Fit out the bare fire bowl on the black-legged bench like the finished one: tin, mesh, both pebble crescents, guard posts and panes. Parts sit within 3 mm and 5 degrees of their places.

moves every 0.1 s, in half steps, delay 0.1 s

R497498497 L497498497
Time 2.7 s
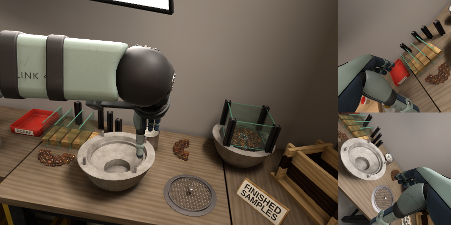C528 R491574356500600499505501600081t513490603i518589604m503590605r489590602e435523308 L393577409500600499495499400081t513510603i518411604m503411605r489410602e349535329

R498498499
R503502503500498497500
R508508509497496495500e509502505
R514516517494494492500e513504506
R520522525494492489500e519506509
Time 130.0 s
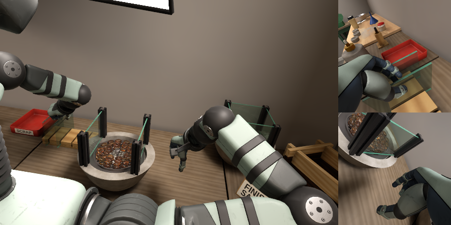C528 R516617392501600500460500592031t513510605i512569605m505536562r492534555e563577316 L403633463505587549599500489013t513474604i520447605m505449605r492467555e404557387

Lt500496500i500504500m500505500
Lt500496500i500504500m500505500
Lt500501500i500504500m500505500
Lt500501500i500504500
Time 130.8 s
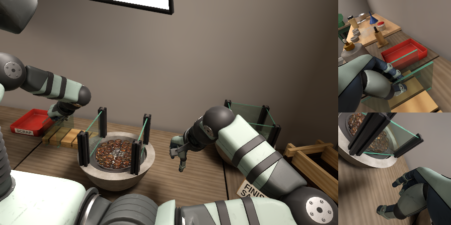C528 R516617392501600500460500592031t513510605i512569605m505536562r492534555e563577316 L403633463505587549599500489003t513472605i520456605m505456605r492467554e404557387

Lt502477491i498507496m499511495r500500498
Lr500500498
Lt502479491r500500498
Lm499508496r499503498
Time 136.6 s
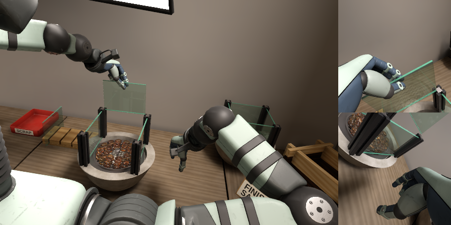C528 R516617392501600500460500592031t513510605i512569605m505536562r492534555e563577316 L468577434551586505494510401000t513468604i519456605m506456606r491468550e387528361

L495508496
L503510497502500504500
L510508495501500508500
L508504497
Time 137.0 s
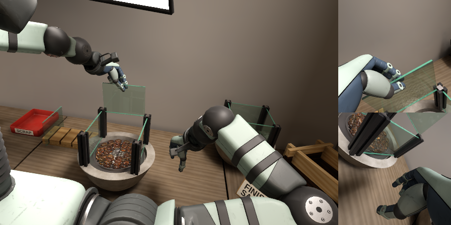C528 R516617392501600500460500592031t513510605i512569605m505536562r492534555e563577316 L468580434549587506493510401000t513468604i519456605m506456606r491468550e388528361

L503498497500500503500
hold
hold
hold
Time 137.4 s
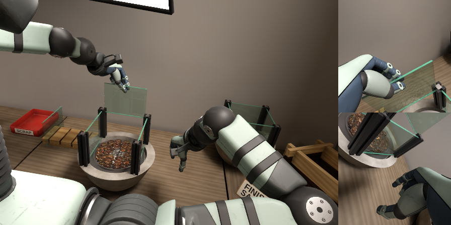C528 R516617392501600500460500592031t513510605i512569605m505536562r492534555e563577316 L469580434547588506493510401000t513468604i519456605m506456606r491468550e390528361

L497518497
L498540499
L498554499
L498560499
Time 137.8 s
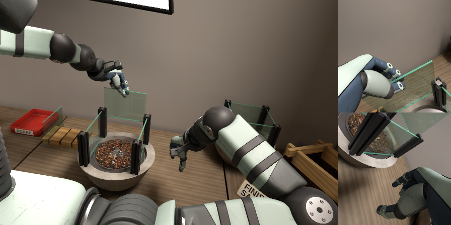C528 R516617392501600500460500592031t513510605i512569605m505536562r492534555e563577316 L469584434547588506493510401000t513468604i519456605m506456606r491468550e390529362

L497562497
L498562496
L498554496502500501500
L497544497
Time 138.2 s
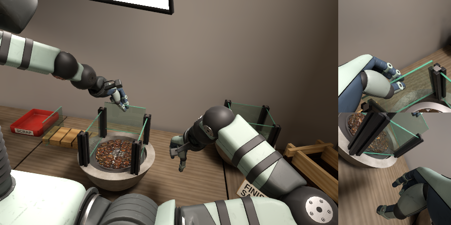C528 R516617392501600500460500592031t513510605i512569605m505536562r492534555e563577316 L469599434547588506493510401000t513468604i519456605m506456606r491468550e392532367

L497532497
L497522497
hold
L497500497
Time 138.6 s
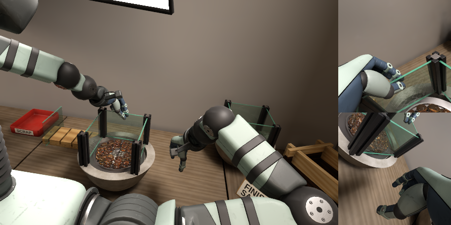C528 R516617392501600500460500592031t513510605i512569605m505536562r492534555e563577316 L469606434547588506493510401000t513468604i519456605m506456606r491468550e393534370

L497498497
hold
Lt501486495i499506498m499505498
L498498499t500495498i500502499m500502499
Lt500501500i500500499m500500499
Li500499500m500499500
Lt500501500m500499500
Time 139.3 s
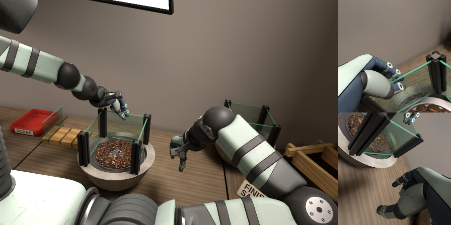C528 R516617392501600500460500592031t513510605i512569605m505536562r492534555e563577316 L469606434547588506493510401002t513469604i520455604m506455606r491468550e393534370

Li500499500m500499500
Lt500503500i500497500m500497500
Lt500507500i500493500m500492499r500500502
Lt500510500i500489500m500488499r500499504
Lt500509500i500490500m500489499
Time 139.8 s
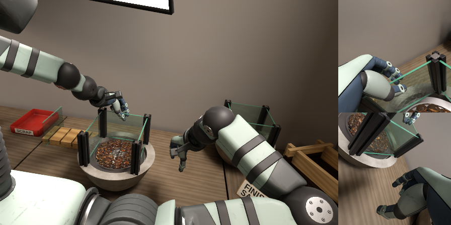C528 R516617392501600500460500592031t513510605i512569605m505536562r492534555e563577316 L469606434547588506493510401011t513474604i520450605m506450605r491468551e393534370

Lt500505500m500493500r500499503
hold
L497494497r501499502
L497476497
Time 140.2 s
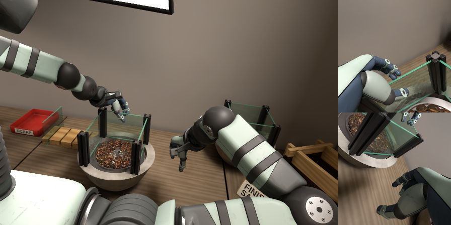C528 R516617392501600500460500592031t513510605i512569605m505536562r492534555e563577316 L469606434547588506493510401026t512480604i520442605m506441605r491467554e393534370

L497452497r500500501
L490432499500496500500
L478426504498490499500
L447450515498472499500
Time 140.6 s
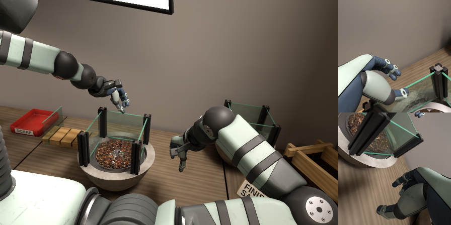C528 R516617392501600500460500592031t513510605i512569605m505536562r492534555e563577316 L468595434547588507495510401027t513481604i520442605m506441605r491466556e392531366

L417486526498456496500e486492488
L403514533498446496500e489498498
L401526536498444496500
L401530536498444496500
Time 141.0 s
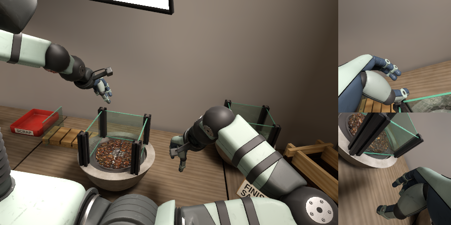C528 R516617392501600500460500592031t513510605i512569605m505536562r492534555e563577316 L451593440545587520527508404027t513481604i520442605m506441605r491466556e388529363

L400532533498444496500
L400530533498444496500
L402530534498444496500
L402532534498444496500
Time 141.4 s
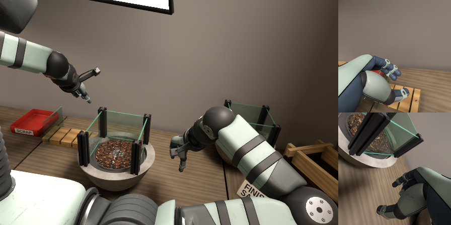C528 R516617392501600500460500592031t513510605i512569605m505536562r492534555e563577316 L430600449536587535564505423027t513481604i520442605m506441605r491466556e389530365

L402532534498444496500
L401530536498444496500
L403530535498444496500
L407532534498446496500
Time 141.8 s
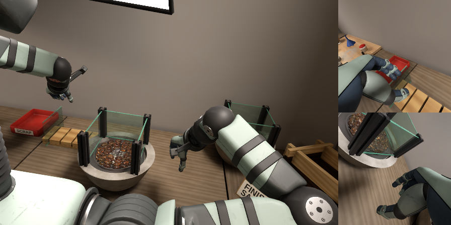C528 R516617392501600500460500592031t513510605i512569605m505536562r492534555e563577316 L409607457521587545589502455027t513481604i520442605m506441605r491466556e391535372

L413536533498450496500
L434546525498464499500
L460552513498478499500
L480548504
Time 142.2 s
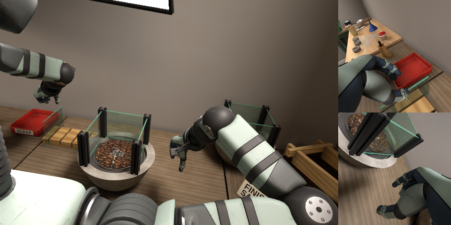C528 R516617392501600500460500592031t513510605i512569605m505536562r492534555e563577316 L393617463507587548599499486027t513481604i520442605m506441605r491466556e394544381

L492538501500496500500
L497520497
hold
hold
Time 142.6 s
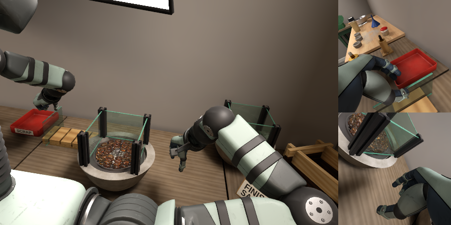C528 R516617392501600500460500592031t513510605i512569605m505536562r492534555e563577316 L391623464506587548599499489027t513481604i520442605m506441605r491466556e394549385

hold
L498514499t500497500i500502500m500503500
L500530500501500498500t500496500i500503500m500505500
L500538500t500496500
L498538499t500496500i500503500m500505500
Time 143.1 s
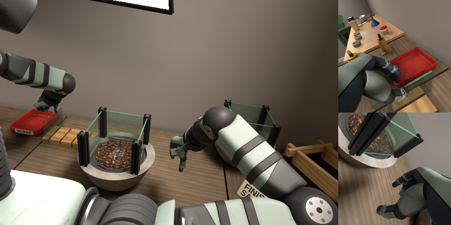C528 R516617392501600500460500592031t513510605i512569605m505536562r492534555e563577316 L391626464506587549599499489023t513479604i520443605m506443605r491466556e394551386

L497532497i500503500m500505500
L498526496t500497500m500505500
Lt500497500i500503500m500505500
L500508497t500497500i500503500m500505500
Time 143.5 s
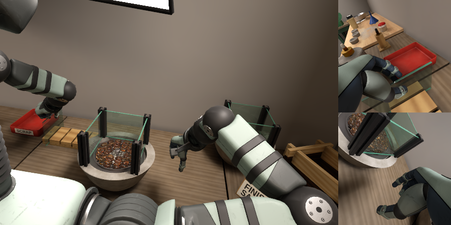C528 R516617392501600500460500592031t513510605i512569605m505536562r492534555e563577316 L391633464506587549599499489014t513475604i520446605m506449605r491467555e395554388

Lt500497500i500503500m500505500
Lt500497500i500503500m500505500
Lt500496500i500503500m500505500
Lt500498500i500504500
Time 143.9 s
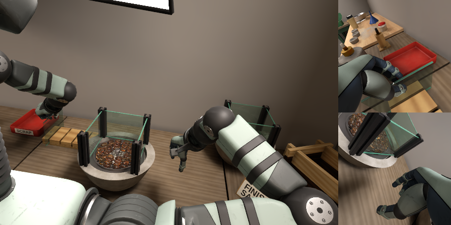C528 R516617392501600500460500592031t513510605i512569605m505536562r492534555e563577316 L392633464506587549599499489007t513472604i520450605m506455605r491467554e395555388

Lt500501500m500501499
Li500504500
Li500504501
Li500504500
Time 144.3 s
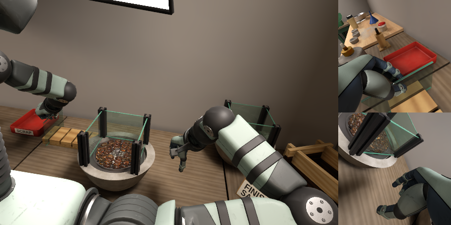C528 R516617392501600500460500592031t513510605i512569605m505536562r492534555e563577316 L391633464506587549599499489004t513472605i520453605m506456606r491467554e395555388

Lt500495499i500501499m499502499
Lt501487496i499503497m499506497r500499500
Lt501484494i499504497m499507496r500503499
Lt501486495m499507497
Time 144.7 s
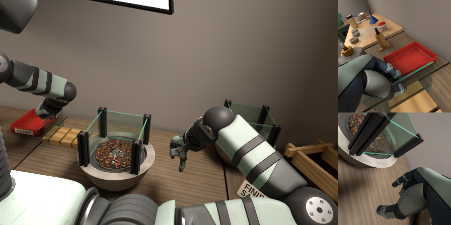C528 R516617392501600500460500592031t513510605i512569605m505536562r492534555e563577316 L392633464506587549599499489001t513471604i520457605m505457605r491466553e395555388

L497504497
hold
hold
Lr500501500
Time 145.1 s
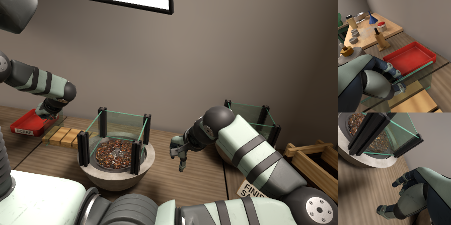C528 R516617392501600500460500592031t513510605i512569605m505536562r492534555e563577316 L392634464506587549599499489000t513470604i520458604m504458605r491470552e395554388

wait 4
L497480497
L497454497
L497426497
L500410494
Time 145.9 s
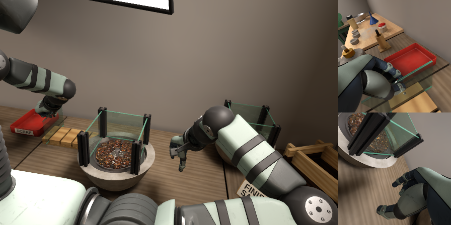C528 R516617392501600500460500592031t513510605i512569605m505536562r492534555e563577316 L391631464506587548599499489000t512470604i520457604m504458605r491470552e394552387

L498406496
L497408497
L497412497i499505498
L498412496
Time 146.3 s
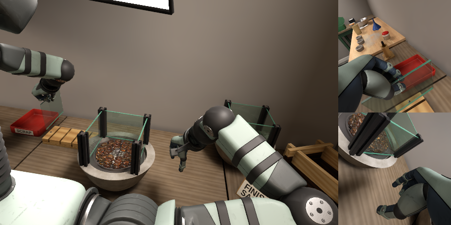C528 R516617392501600500460500592031t513510605i512569605m505536562r492534555e563577316 L392611464507587549599499489000t513469604i520457604m504458605r491470552e394544380

L501410493502502501500
L506410487502506501500
L518412476500514500500
L530416462500522500500
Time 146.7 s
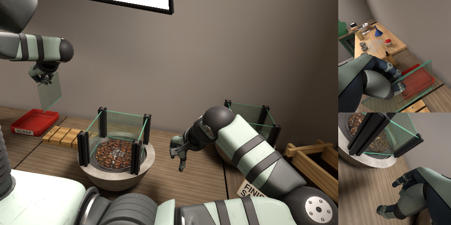C528 R516617392501600500460500592031t513510605i512569605m505536562r492534555e563577316 L392592463507587549599499487000t513469604i520457604m504458605r491470552e397538374

L546434447500532500500
L558450436501538498500
L567468428501544498500
L571482424500548500500
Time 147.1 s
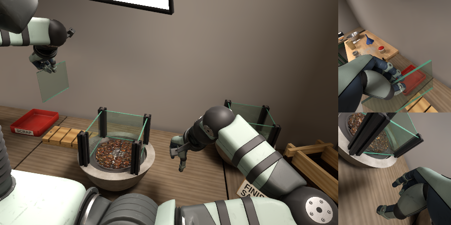C528 R516617392501600500460500592031t513510605i512569605m505536562r492534555e563577316 L403578453518587546594499466000t513469604i520457604m504458605r491470552e392528361

L574490424500550500500e453478454
L578492422500550500500e444490476
L577492423500550500500e442502497
L577490423500552500500e445508508
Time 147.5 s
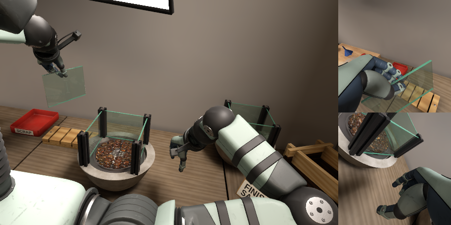C528 R516617392501600500460500592031t513510605i512569605m505536562r492534555e563577316 L420575437533586538576499435000t513469604i520457604m504458605r491470552e382523351

L577490423498552499500e456510515
L579490423498550499500e470510516
L579492423500550500500e479514521
L579490423500550500500e487512518
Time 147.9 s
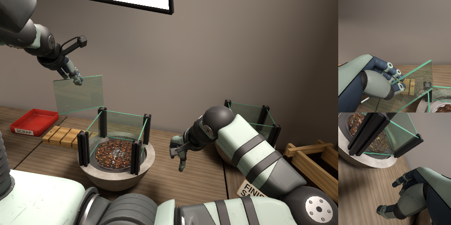C528 R516617392501600500460500592031t513510605i512569605m505536562r492534555e563577316 L438573420545586523546499411000t513469604i520457604m504458605r491470552e372525353

L579490423500550500500e496510520
L577492423500550500500e502510525
L570496431498546499500
L561500442498540499500
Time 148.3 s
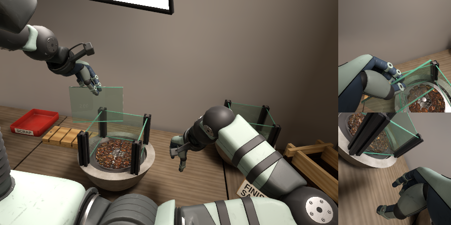C528 R516617392501600500460500592031t513510605i512569605m505536562r492534555e563577316 L455571404550586506511500401000t513469604i520457604m504458605r491470552e371527357

L538510462500526500500
L515518479500512500500
L501518493
L497512497
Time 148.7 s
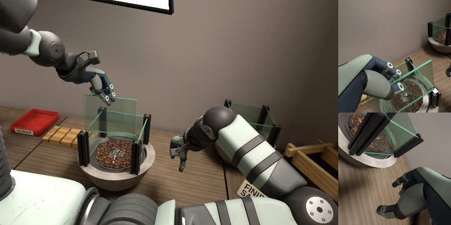C528 R516617392501600500460500592031t513510605i512569605m505536562r492534555e563577316 L465573395550586495491500400000t513469604i520457604m504458605r491470552e372528359

hold
hold
hold
L496500499504504498500
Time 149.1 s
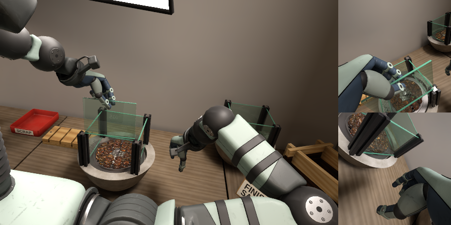C528 R516617392501600500460500592031t513510605i512569605m505536562r492534555e563577316 L465575395551586495491500400000t513469604i520457604m504458605r491470552e372528360

L494502498507506495500
L494500498507506495500
L494498498505504497500
hold
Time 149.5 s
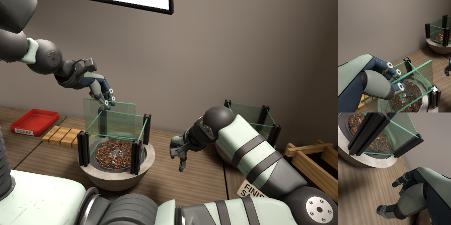C528 R516617392501600500460500592031t513510605i512569605m505536562r492534555e563577316 L464575395552585497487504401000t513469604i520457604m504458605r491470552e370529361

hold
hold
L497500497503500500500
L495502496
